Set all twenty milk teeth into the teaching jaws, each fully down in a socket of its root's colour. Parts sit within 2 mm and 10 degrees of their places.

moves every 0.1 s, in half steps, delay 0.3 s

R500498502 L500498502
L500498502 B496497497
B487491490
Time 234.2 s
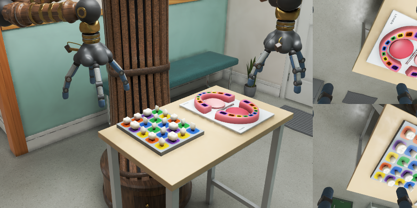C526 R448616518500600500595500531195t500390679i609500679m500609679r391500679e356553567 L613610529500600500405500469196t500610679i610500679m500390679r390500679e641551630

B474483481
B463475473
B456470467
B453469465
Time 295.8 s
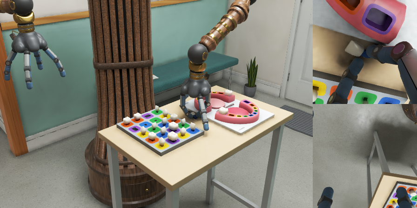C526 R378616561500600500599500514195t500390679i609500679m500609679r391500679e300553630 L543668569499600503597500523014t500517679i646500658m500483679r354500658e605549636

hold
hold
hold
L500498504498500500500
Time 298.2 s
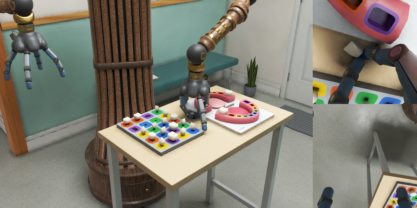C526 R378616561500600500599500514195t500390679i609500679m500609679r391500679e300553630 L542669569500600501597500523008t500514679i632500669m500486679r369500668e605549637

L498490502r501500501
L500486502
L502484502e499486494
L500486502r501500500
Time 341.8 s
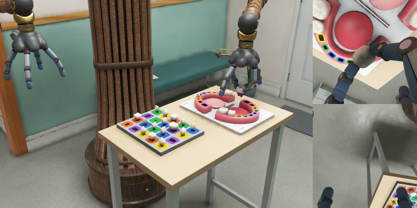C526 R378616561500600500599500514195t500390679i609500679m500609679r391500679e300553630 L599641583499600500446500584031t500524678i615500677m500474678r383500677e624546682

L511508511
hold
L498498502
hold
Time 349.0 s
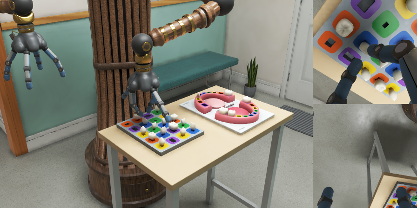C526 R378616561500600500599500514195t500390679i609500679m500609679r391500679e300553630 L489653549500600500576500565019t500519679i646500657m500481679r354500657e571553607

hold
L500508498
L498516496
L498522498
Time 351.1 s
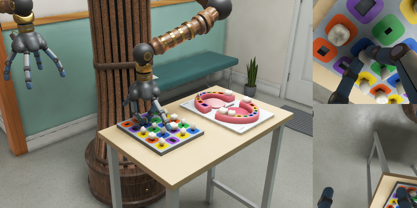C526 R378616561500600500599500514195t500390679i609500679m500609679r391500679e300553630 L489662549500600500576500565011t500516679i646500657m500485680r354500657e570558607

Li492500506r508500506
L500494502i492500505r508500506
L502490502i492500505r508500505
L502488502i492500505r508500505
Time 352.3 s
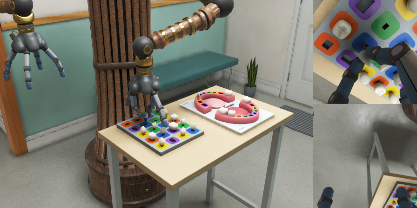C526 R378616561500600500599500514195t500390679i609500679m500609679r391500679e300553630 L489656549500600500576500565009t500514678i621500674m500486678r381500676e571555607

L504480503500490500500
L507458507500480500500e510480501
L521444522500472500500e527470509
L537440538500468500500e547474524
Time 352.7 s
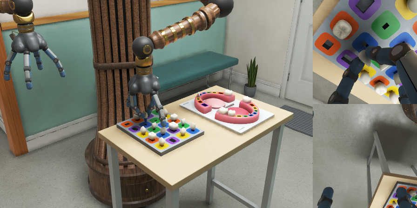C526 R378616561500600500599500514195t500390679i609500679m500609679r391500679e300553630 L489655549500600500576500565009t500514678i616500677m500486678r384500677e572555607

L557450551500466500500e564482540
L569468564502466502500e569492552
L575486569502466502500t500490494m499513493r501500500e570498560
L575496571502466500500e569504566
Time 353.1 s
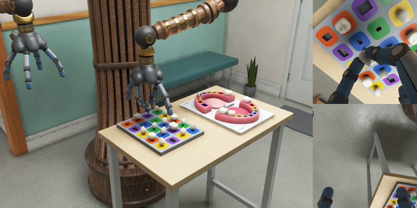C526 R378616561500600500599500514195t500390679i609500679m500609679r391500679e300553630 L494645553500600500562500578009t500514678i615500677m500486678r384500677e578550610

L575500571502468500500e565502568
L575500569502468500500
L575498571502466500500
L573500571502466500500
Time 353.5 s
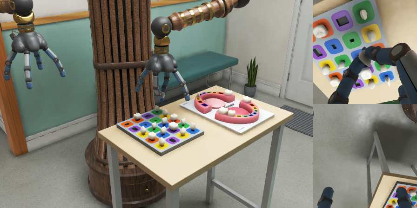C526 R378616561500600500599500514195t500390679i609500679m500609679r391500679e300553630 L511640569500600500537500593009t500514678i615500677m500486679r385500677e599548628

L575500571502466500500e553498586
L575500571502466500500e549492589
L575500569500466498500
L573500569500468498500
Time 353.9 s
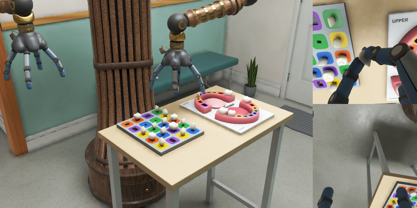C526 R378616561500600500599500514195t500390679i609500679m500609679r391500679e300553630 L525640583499600500515500599009t500514678i615500677m500486679r385500677e609550643

L573500571502468500500
L571500570502466500500
L567504564502466500500e520494592
L560508557502468500500
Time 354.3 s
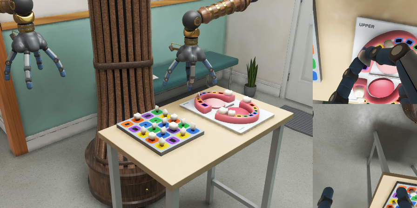C526 R378616561500600500599500514195t500390679i609500679m500609679r391500679e300553630 L544641600500600499486501599009t500514678i615500677m500486679r385500677e621549672

L541512541500472500500
L525516525500478500500
L512510513502488498500
L502502504502496498500
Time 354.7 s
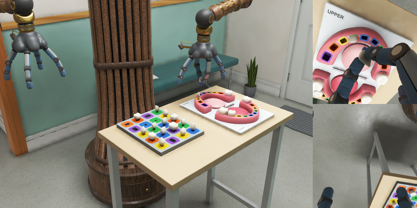C526 R378616561500600500599500514195t500390679i609500679m500609679r391500679e300553630 L558642613499600500461500592009t500514678i615500677m500486679r385500677e624549692

hold
hold
L500498502
hold
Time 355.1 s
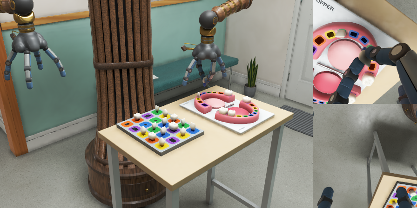C526 R378616561500600500599500514195t500390679i609500679m500609679r391500679e300553630 L560644616500600500454500589009t500514678i615500677m500486679r385500677e624550694

L500506502498500500500
L498518500496500499500
L498528500
L498532502
L498530502m501514493
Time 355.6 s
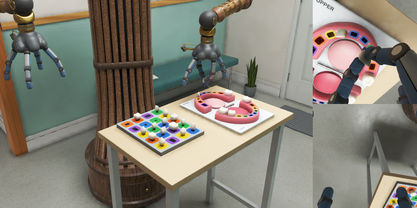C526 R378616561500600500599500514195t500390679i609500679m500609679r391500679e300553630 L560645615500600500454500589009t500514678i615500677m500486679r385500677e624550694

L498526502
L500524504e497510494
L500524502
L498524502
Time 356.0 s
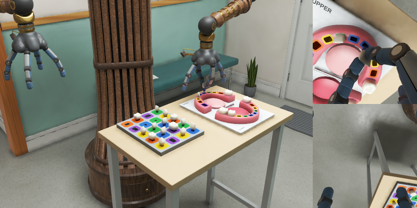C526 R378616561500600500599500514195t500390679i609500679m500609679r391500679e300553630 L560652615501600499454501589009t500514678i615500677m500486679r385500677e623556694

L499526504
L500522504
hold
hold
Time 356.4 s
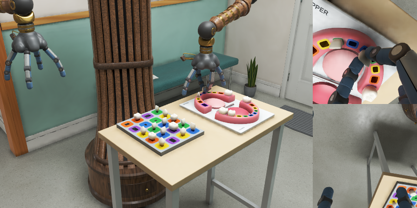C526 R378616561500600500599500514195t500390679i609500679m500609679r391500679e300553630 L560656615501600499454502589008t500514678i615500677m501486679r385500677e623557694

hold
L500502502t500495497m500507496
L500498502t500499500m500501500
L500492502t500501500m500499500
L498484500t500501500m500498500
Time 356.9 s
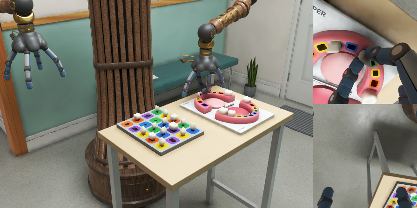C526 R378616561500600500599500514195t500390679i609500679m500609679r391500679e300553630 L560658615501600498454502589008t500514678i615500677m501486679r385500677e622558694

L493466495500498500500t500502499m500498499
L484452484500496500500i504500498m500496500r496500498
L465458460500496500500t500502500i515500492r485500492e494494436
L448472438500496500500i517500491r483500491e487506409
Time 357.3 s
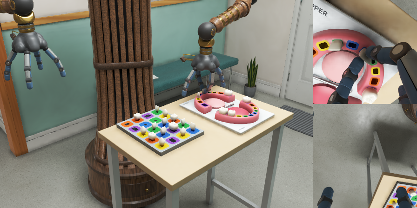C526 R378616561500600500599500514195t500390679i609500679m500609679r391500679e300553630 L559655615501600498453502588012t500516678i615500677m501484679r385500677e623557694

L440484427500494500500t500501501i521500487m499499500r479500487e477518398
L440492427500494500500i517500488r483500488e469522399
L441496429500494500500i512500491r488500491e466522404
L441498431500494500500i507500494r493500495e460522406
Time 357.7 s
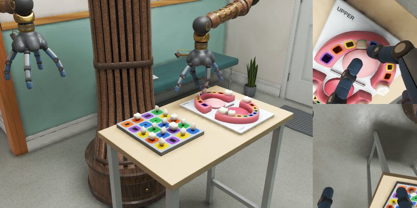C526 R378616561500600500599500514195t500390679i609500679m500609679r391500679e300553630 L549648602501600499450501586017t500518678i633500668m501481679r367500668e620558677

L439498429498496500500e457520411
L438498427498496500500r499500499e453516411
L440500427498494500500e451514415
L440500427498494502500r498500498e448512420
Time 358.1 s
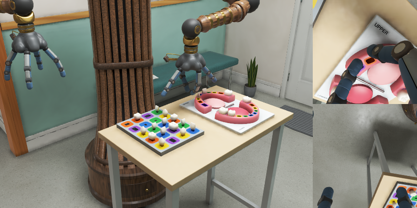C526 R378616561500600500599500514195t500390679i609500679m500609679r391500679e300553630 L536647586501600500446501584018t500518679i645500658m500481679r354500658e612562656

L441498429498494502500r497500497e444510424
L441498429498496500500e440506425
L443498429498496500500e438504427
L443498429498494500500e437502431
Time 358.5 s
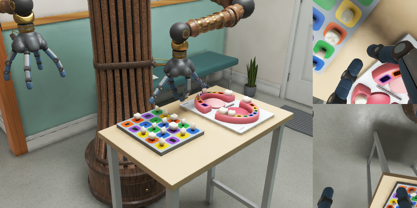C526 R378616561500600500599500514195t500390679i609500679m500609679r391500679e300553630 L523648569500600500442500582018t500518679i646500658m500481679r356500660e600564638

L443500429498494500500
L443502429498494500500
L447508434498494500500
L455514443498496500500e438504455
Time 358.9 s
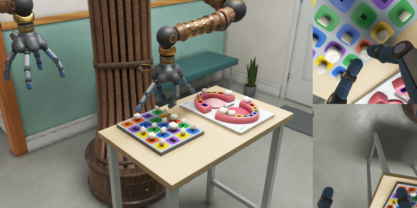C526 R378616561500600500599500514195t500390679i609500679m500609679r391500679e300553630 L511648555500600501439500579018t500518679i646500658m500481679r357500660e590565626

L469520462498496502500e454504470
L485522480
L497514492496498500500
hold
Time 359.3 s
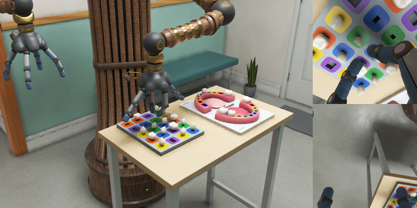C526 R378616561500600500599500514195t500390679i609500679m500609679r391500679e300553630 L500650540500600501436499577018t500518679i646500658m500481679r357500660e575565613

hold
hold
L502522502
L504542501
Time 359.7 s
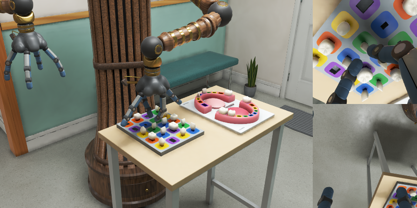C526 R378616561500600500599500514195t500390679i609500679m500609679r391500679e300553630 L498653538500600500435500576018t500518679i646500658m500481679r357500660e572567612

L502540502
L502528502
L502514504
hold
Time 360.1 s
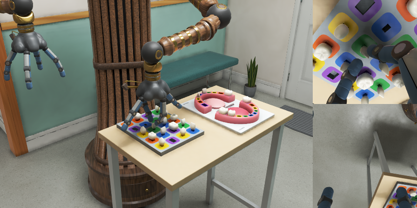C526 R378616561500600500599500514195t500390679i609500679m500609679r391500679e300553630 L498660538500600500435500576018t500518679i646500658m500481679r357500660e570570612

hold
hold
L500500502t500495500m500505500r497500497
L500502502
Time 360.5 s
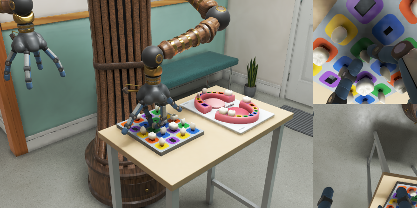C526 R378616561500600500599500514195t500390679i609500679m500609679r391500679e300553630 L499662538500600500435500576018t500518679i646500658m500481679r357500660e570571613

Lt500495500m500505500
L502500502t500495500m500506500r497500497
Lt500498499m500504498
L502498502t500495496i496500504m500509494r499500499
L502492504t500491493i492500506m500514490r503500503
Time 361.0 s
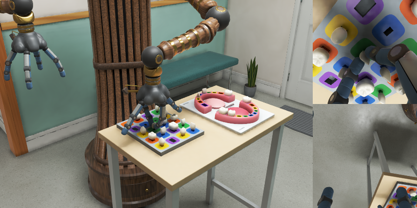C526 R378616561500600500599500514195t500390679i609500679m500609679r391500679e300553630 L498662538500600500435500576009t500514679i646500658m500485679r357500661e570572613

L502478502t500490493m500514491r507500505e501486494
L502456502500504500500t500490494i492500506r508500506e505472489
L506436503500510500500i492500506r508500506
L527426507500512500500i492500505r508500505
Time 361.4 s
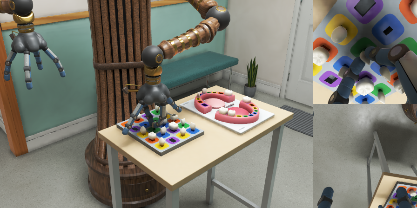C526 R378616561500600500599500514195t500390679i609500679m500609679r391500679e300553630 L499660538500600500435500576006t500513678i639500663m500487678r362500664e571570613

L552424510500514500500i492500505r507500505
L578444514502514502500i492500505e554466526
L595466514502514502500i492500505r504500503e557472533
L601484516502514500500i491500505r499500499e556484541
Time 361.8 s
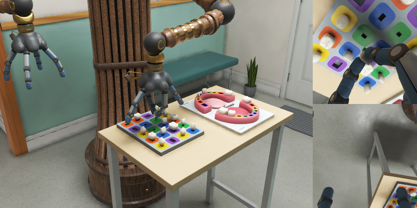C526 R377616561500600500599500514195t500390679i609500679m500609679r391500679e300553630 L504645539500600499442501582006t500513678i630500669m500487678r371500671e578563614

L603494517500514500500i491500504e552492544
L603500517500514500500e550492546
L601500518500516500500e546490545
L601498518502516500500e542490545
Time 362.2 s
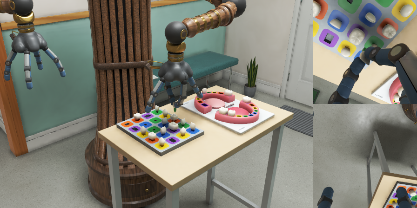C526 R378616561500600500599500514195t500390679i609500679m500609679r391500679e300553630 L523640542500600500450500587006t500513678i621500674m500487678r374500673e588559621

L603498515502514498500e538490544
L603500515500512498500e536490544
L603500517500514500500e534490542
L603498517500514500500e529490539
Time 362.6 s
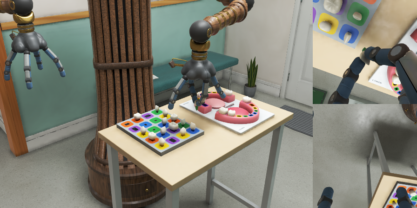C526 R378616561500600500599500514195t500390679i609500679m500609679r391500679e300553630 L548641546500600500462500593006t500513678i616500676m500487678r376500674e602556635

L601498516500514498500e525490535
L601500516500514498500e523490535
L599502518500514498500e520492532
L593504517500514500500e515496526
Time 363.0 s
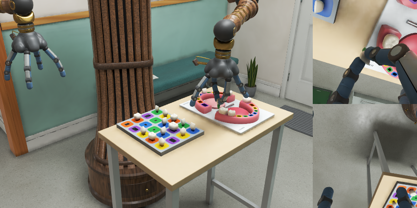C526 R378616561500600500599500514195t500390679i609500679m500609679r391500679e300553630 L568641549499600500471500596006t500513678i616500676m500487678r376500674e608554643

L578506512500514500500e511498521
L556512509500512498500
L535514508500510498500
L517508504
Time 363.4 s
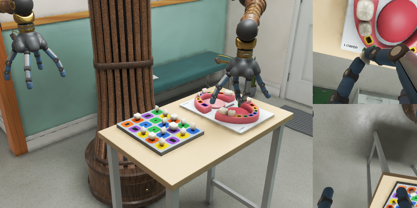C526 R378616561500600500599500514195t500390679i609500679m500609679r391500679e300553630 L591642552499600500484500599006t500513678i616500676m500487678r376500674e614552653

hold
L496498502
hold
hold
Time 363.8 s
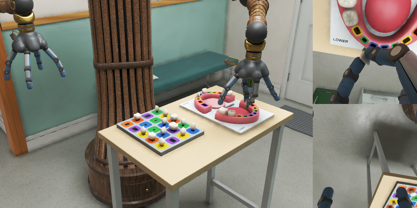C526 R378616561500600500599500514195t500390679i609500679m500609679r391500679e300553630 L596644553500600500488500599006t500513678i616500676m500487678r376500674e614553655

hold
hold
L498498500
hold
L498498502
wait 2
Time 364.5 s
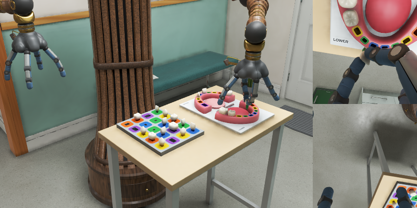C526 R378616561500600500599500514195t500390679i609500679m500609679r391500679e300553630 L596644553500600500488500599006t500513678i616500676m500487678r376500674e614553654

L499512504
L497524504
L496530502
L500530500
L500528502
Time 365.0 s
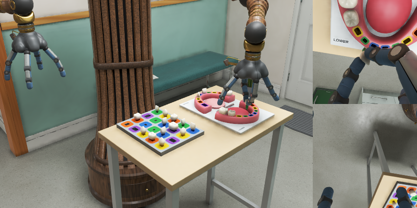C526 R378616561500600500599500514195t500390679i609500679m500609679r391500679e300553630 L595646553500600500488500599006t500513678i616500676m500487678r376500674e614555655

L500524504e493510491
L500522502e493508491
L500524502e491512491
L498526502
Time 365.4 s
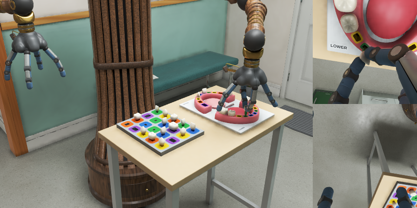C526 R378616561500600500599500514195t500390679i609500679m500609679r391500679e300553630 L595653553500600500488500599006t500513678i616500676m500487678r376500674e612558654

L498526502
L498518502
hold
hold
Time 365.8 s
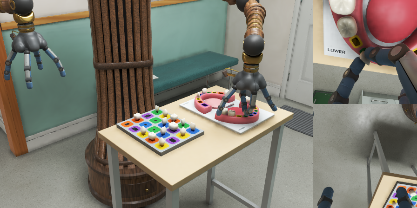C526 R378616561500600500599500514195t500390679i609500679m500609679r391500679e300553630 L595658553500600500488500599006t500513678i616500676m500487678r376500674e611560653

L498502502t500493497i499500501m500510495r496500498
L498498502t500498499i499500500m500503498r499500499
L498492502t500501500i500500499m500499500r501500500
L498484502i501500500r501500501
